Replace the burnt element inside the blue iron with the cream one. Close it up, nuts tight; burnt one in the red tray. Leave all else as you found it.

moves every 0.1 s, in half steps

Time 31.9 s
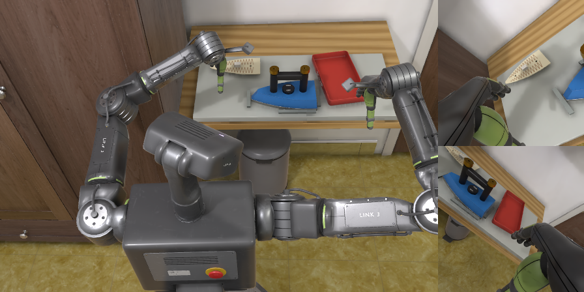C550 R584719462500600500500500600096t515488623i521606624m504606625r487607622l472604602e598699369 L486729513501600500501500400096t515512623i521394624m504394625r487393622l472396602e418707462

R499498499 L499498499
hold
Ri501500500r500489501l500498501
Ri502500500m501500500r500458494l502476507
Rm502500500r502437467l506446496
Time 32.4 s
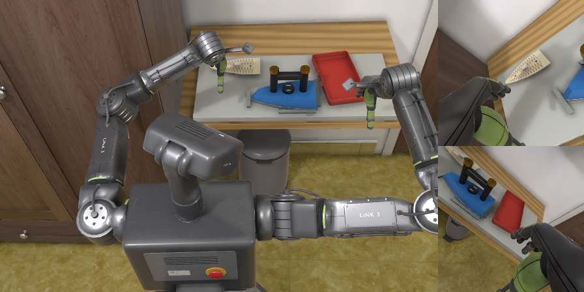C550 R584719461499600500500500600096t515488623i522605624m504606625r487588622l472596606e598699369 L486729513500600500501500400096t515512623i521394624m504394625r487393622l472396602e418707462

Rm502500500r503451448l507440468
Ri501500500l505464455
Rl501490466
Rl500501485
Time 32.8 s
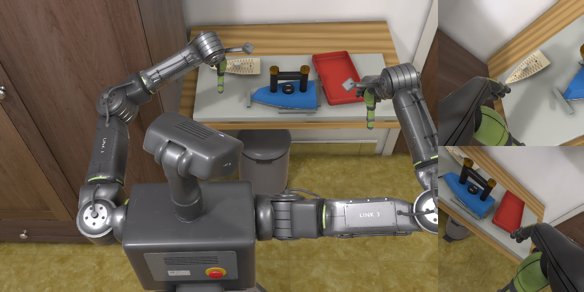C550 R584719461499600500500500600096t515488623i524605624m506606625r490539571l479538566e598699369 L486729513500600500501500400096t515512623i521394624m504394625r487393622l472396602e418707462

Rt500501500i500499500m500499500r500501495
R496496499500516500500t500512501i500485501m500488500l500501497 L497498486
R496496499500538500500i500485501 L495498468
R496496502501560499500t500514501i500488500m500488500 L494498445e479486496
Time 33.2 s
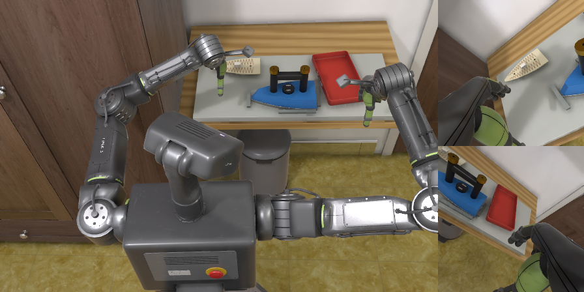C550 R584719462499600500513501599082t515498624i524592626m506597625r490540566l478539560e596695368 L486729510501600500501500400096t515512623i521394624m504394625r487393622l472396602e417707462

R497496506500578500500t500512500i500489500m500488500 L494498422e470460488
R496496518500588500500t500513500i500488500m500488500 L494496411e467442480
R495496537500592500500t500512500i500488500m500488500e448410566 L494498408e474444478
R494496558501586499500t500511500i500495500m500488500e461436604 L494500411e481448476
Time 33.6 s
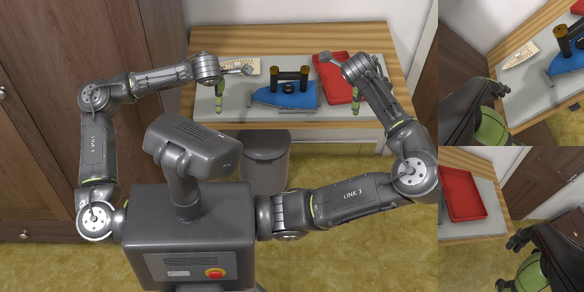C550 R584718467500600499575501566049t515514625i524577625m506580625r490540566l478539560e585675374 L484729489501600501501501400096t515512623i521394624m504394625r487393622l472396602e410697459

R498496578501580499500t500503500i500495500m500495500e468458627 L495500415e488456478
R498498575500566500500t500502500m500495500e472478622 L495498412e492452476
R496498557500548500500t500499500i500499500m500499500e480494594 L495498410e497452475
R496498530503528500500t500509499i500496500m500495499r500500499l501500499e487500554 L495496407e499448469
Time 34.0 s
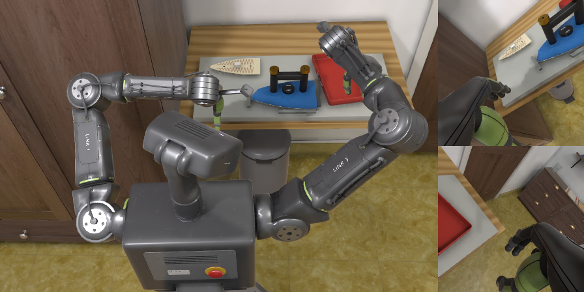C550 R583718482500600499596500527041t515517624i524574625m506574625r490540566l478539559e578669399 L484729471501600500501500400096t515512623i521394624m504394625r487393622l472396602e407687453

R497498509t500503500i500499500m500499500r499500500l501500500e496502518 L494496405e505454472
Rt501509499i500495499m500495499r500500499l500500499e502502504 L495496415e508462474
R497498497500500500500t500498500i500501500m500501500r500500501l500500501 L497498436e508462472
Ri500502500 L498498462e507470476
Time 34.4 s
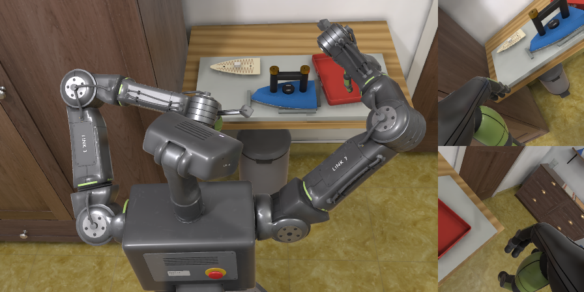C550 R583718482500600500597500525033t515523624i524571625m506572625r490540566l479539559e578669402 L483729454501600501501501400096t515512623i521394624m504394625r487393622l472396602e408677447

L495498485e503486489
L497498497
hold
hold
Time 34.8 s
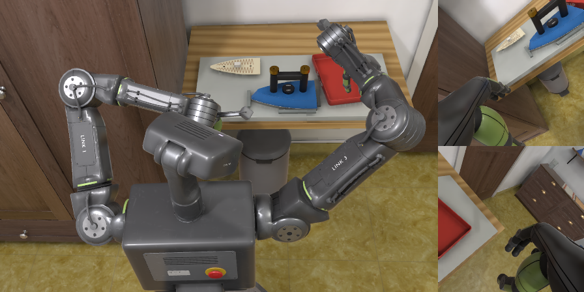C550 R583718482500600500597500525038t515520624i524573625m506573625r490540567l479539560e578669402 L483729453501600500501500400096t515512623i521394624m504394625r487393622l472396602e408675445

hold
R499496499
R497494497 L499498499
L497496497
hold
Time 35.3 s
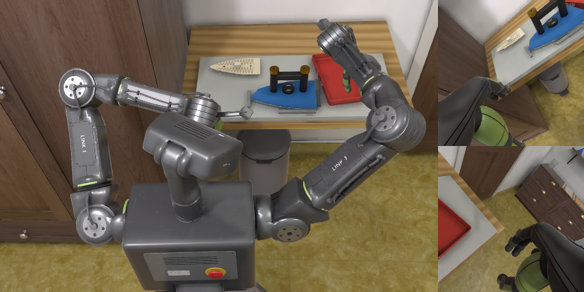C550 R583718482500600500597500525038t515520624i524573625m506573625r490540567l479539560e578669401 L483729453501600500501500400096t515512623i521394624m504394625r487393622l472396602e408675445

L499498499
hold
B500500501
B500500508
B500500522
B500500538
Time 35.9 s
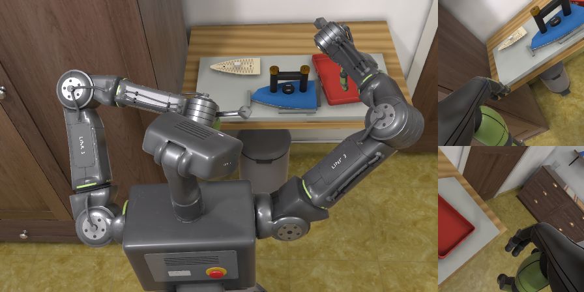C550 R580718485500600500596500528038t515520624i524573625m506573625r490540567l479539560e577669405 L481729453501600500504500400096t515512623i521394624m504394625r487393622l472396602e406675443

B500500551
B500500561
B500500568
B500500570
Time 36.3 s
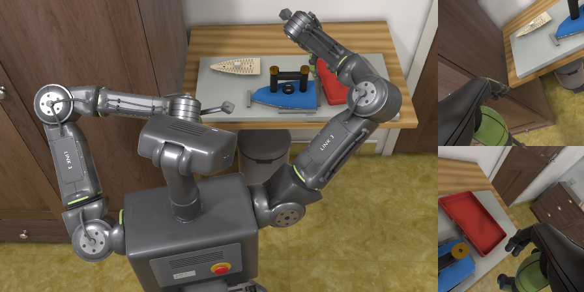C550 R558718503500600500590500545038t515520624i524573625m506573625r490540567l479539560e570669423 L466729454501600500522500402096t515512623i521394624m504394625r487393622l472396602e395675431

B500500567
B500500560
B500500552
B500500540
